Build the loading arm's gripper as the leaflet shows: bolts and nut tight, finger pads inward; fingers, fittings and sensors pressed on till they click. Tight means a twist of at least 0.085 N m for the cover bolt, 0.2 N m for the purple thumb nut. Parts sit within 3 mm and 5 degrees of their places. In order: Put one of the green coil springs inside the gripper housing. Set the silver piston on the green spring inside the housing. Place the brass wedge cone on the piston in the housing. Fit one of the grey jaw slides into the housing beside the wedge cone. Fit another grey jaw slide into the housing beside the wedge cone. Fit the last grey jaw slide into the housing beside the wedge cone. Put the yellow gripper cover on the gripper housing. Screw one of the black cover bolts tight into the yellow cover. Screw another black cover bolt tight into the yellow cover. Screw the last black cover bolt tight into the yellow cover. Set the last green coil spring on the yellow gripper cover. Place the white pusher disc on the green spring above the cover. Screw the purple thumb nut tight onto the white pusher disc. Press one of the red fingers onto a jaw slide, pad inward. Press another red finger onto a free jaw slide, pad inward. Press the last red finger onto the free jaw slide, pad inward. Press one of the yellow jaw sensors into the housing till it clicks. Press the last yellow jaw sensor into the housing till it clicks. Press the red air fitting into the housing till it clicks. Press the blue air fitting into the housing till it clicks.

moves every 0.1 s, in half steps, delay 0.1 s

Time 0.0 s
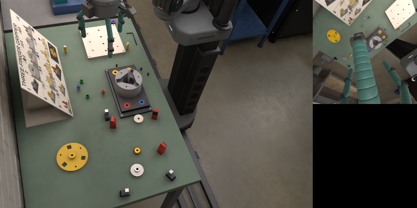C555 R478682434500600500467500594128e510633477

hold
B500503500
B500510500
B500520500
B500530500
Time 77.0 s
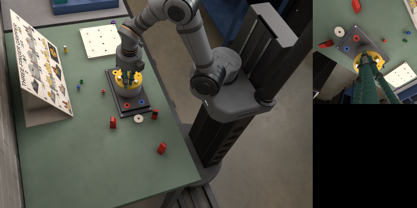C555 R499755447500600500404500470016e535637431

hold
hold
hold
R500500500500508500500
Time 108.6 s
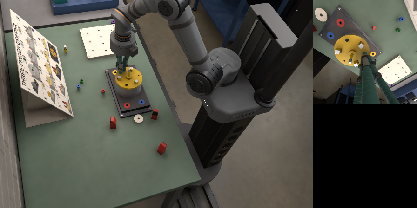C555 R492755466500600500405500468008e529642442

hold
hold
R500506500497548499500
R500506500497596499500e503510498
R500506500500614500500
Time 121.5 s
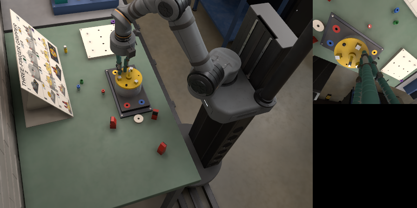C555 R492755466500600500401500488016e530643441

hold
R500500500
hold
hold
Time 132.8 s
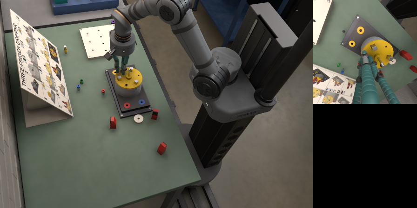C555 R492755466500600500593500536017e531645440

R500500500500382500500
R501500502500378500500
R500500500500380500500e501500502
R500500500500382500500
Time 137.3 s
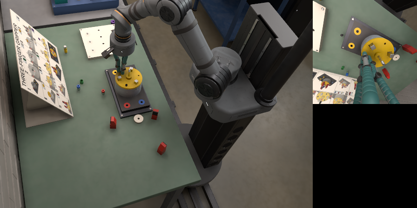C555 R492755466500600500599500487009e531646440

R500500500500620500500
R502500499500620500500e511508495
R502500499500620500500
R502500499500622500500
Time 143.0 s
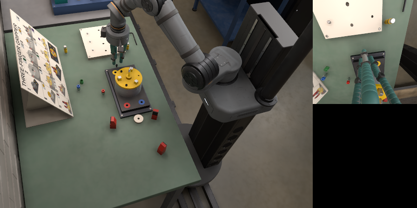C555 R485770493499600500553500585026e518657463

R500522500
R501516502500498500500
R500508500
hold
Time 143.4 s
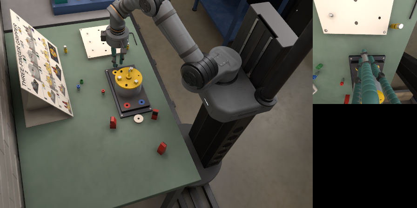C555 R485773493500600500544500590026e517659464

hold
hold
R500488500500494500500
R502476499500486500500
R502472499500464500500e512488488
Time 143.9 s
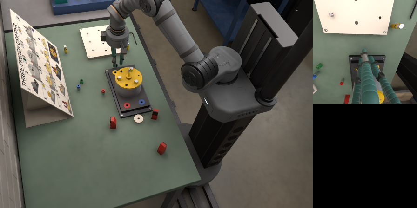C555 R485771493500600500541500591026e518658463

R500476500500442500500e509488492
R500486500500438500500
R500498500502448499500
R500512500500468500500
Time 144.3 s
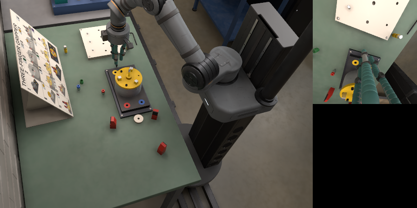C555 R486767493500600500508500600026e519656462

R500520500500486500500
R500516500
R500508500
hold
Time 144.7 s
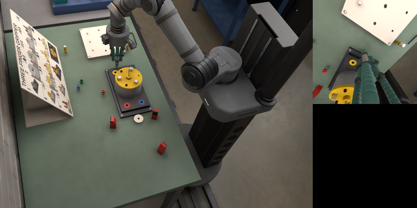C555 R486770493500600500492500600026e518657463

hold
hold
R500500500500482500489
R498500501500466500500
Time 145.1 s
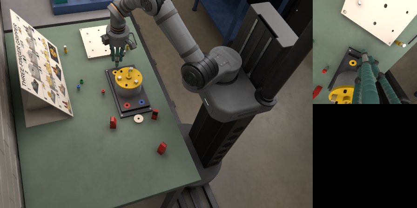C555 R486771493500600500491500600026e518658463

R498500501500458500500
R500500500500462500500
R500500500500476500500
R500502500
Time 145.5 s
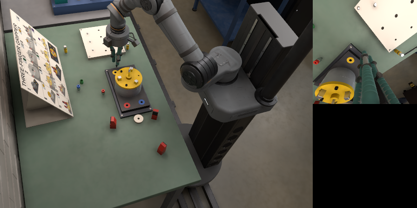C555 R485771493500600500464500593015e517657464

R500512500
R500524500
R500528500
R500526500
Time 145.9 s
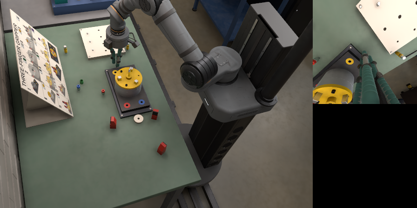C555 R485774493500600500462500593015e516659464

R500516500
R500506500500500500485
hold
hold
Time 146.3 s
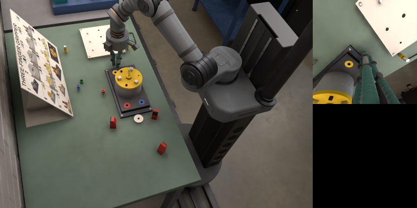C555 R485777493500600500462500593011e515661465

hold
hold
hold
R500498500
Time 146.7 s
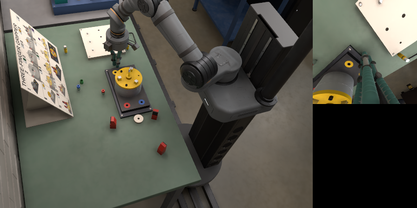C555 R485777493500600500462500593009e515661465

R500486500
R502466499
R502432499500498500500
R502406496500494500500
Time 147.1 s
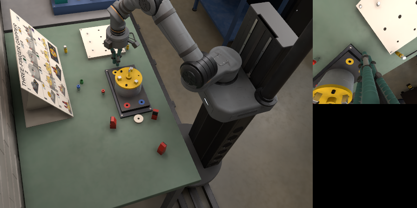C555 R486769493499600500462499592009e518656463

R514398484499478498500
R528406469499458498500
R544432450499432498500
R556456435501412497500
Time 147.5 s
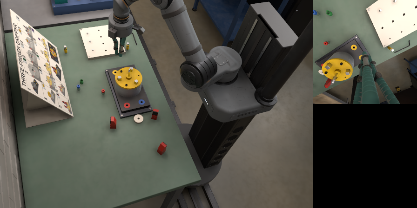C555 R490751488499600501442499581009e524645457

R562474429501406497500e552462443
R563478426501402497500e555466441
R562480429498402497500e554472443
R560486433500408496500
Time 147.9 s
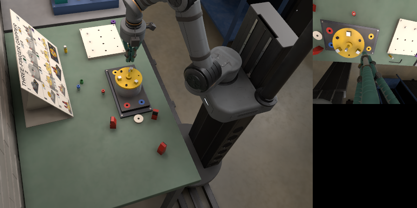C555 R504744471499600501401499516009e540634441

R548504445501424497500
R534524460499446498500
R519534477498470497500
R506534491499488498500
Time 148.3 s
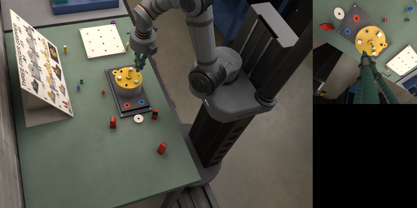C555 R512748462500600500403500474009e544633436

R502522499
hold
hold
R500500500
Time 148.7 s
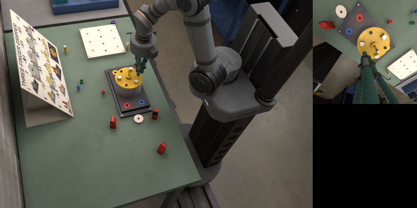C555 R512751462500600500404500473009e543633437

hold
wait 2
R500508500
R498516501
R498520501
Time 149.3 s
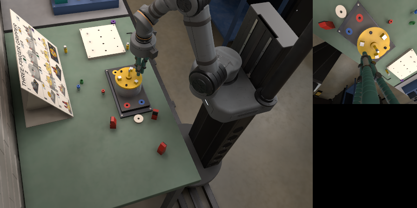C555 R512752462500600500404500473009e542634438

R500520500
hold
hold
R500506500500548500500
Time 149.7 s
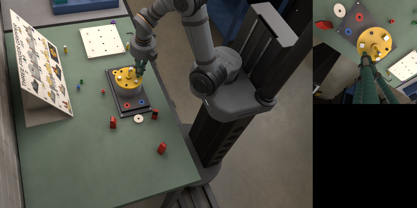C555 R512755462500600500404500473009e541635439

R500506500500596500500
R500506500500614500500
R500506500499616498500
R500506500497614499500
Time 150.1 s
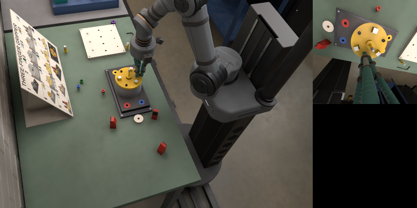C555 R512755462500600501404499528009e541635439

R500506500498618501500
R500506500500616500500
R500504500500618500500
R500504500498616501500
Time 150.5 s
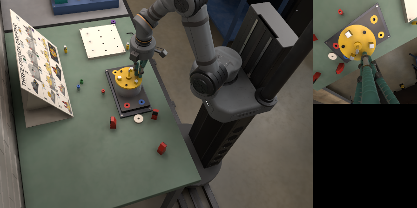C555 R512755462500600501459499591009e541635439

R500504500498616501500
R500504500498616501500
R500504500500618500500e502508499
R500504500500618500500
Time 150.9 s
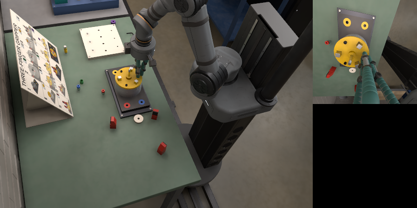C555 R512755462500600500542500591009e541635439

R500504500500618500500
R500504500498616501500
R500504500498614501500
R500504500500616500500
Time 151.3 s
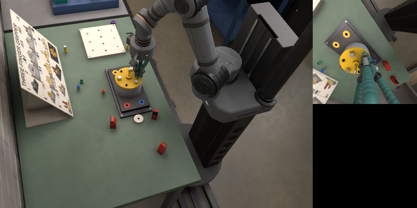C555 R512755462500600500596500527008e541636439

R500504500500618500500
R500504500500618500500
R500504500500616500500
R500504500500614500500
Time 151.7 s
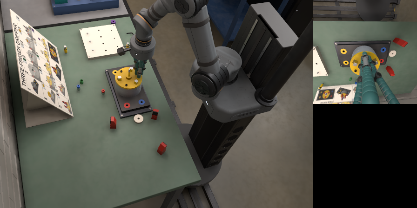C555 R512755462500600500583500444008e541636439

R500504500500616500500
R500504500500616500500
R500504500500616500500
R500504500500618500500e503506498
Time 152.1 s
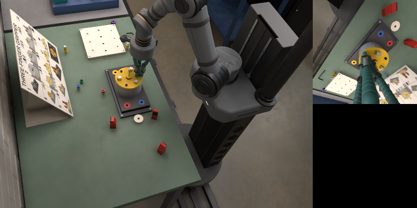C555 R512755462500600500512500401008e541636438

R500504500498610501515
R500504500500570500508
hold
hold
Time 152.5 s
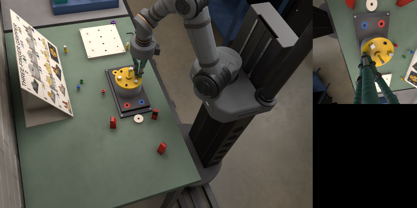C555 R512755462500600500444500417008e542637438

hold
hold
hold
hold
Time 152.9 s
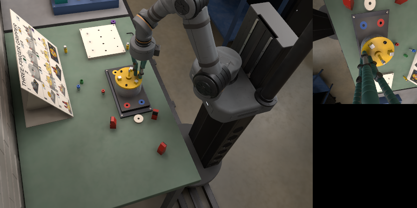C555 R512756462500600500442500418017e542637438

R500500500500492500500
R500500500500452500500
R500500500500406500500
R500500500500386500500
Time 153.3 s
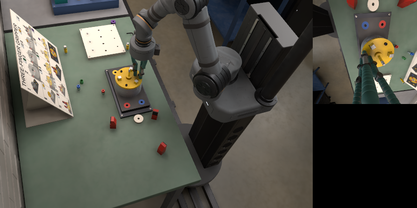C555 R512755462500600500465500406017e541637438

R500500500500382500500
R500500500500378500500
R500498500500380500500
R500498500500380500500e502500499
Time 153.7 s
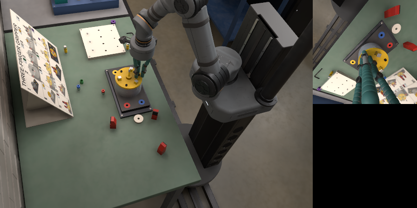C555 R512755462500600500540500408017e541636439

R500500500500380500500
R500500500500380500500
R500500500500382500500
R500500500500382500500
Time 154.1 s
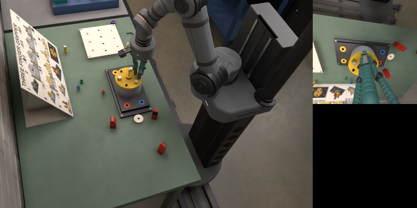C555 R512755462500600500597500475017e541636439

R500500500500380500500e504504500
R500500500500382500500
R502500499502380499500
R498500501502380499500
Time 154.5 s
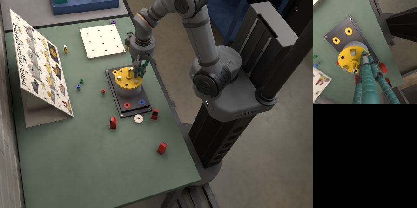C555 R512755462500600500580500560017e541636439

R498498501500382500500
R502498499500382500500
R502498499500382500500
R500500500500380500500
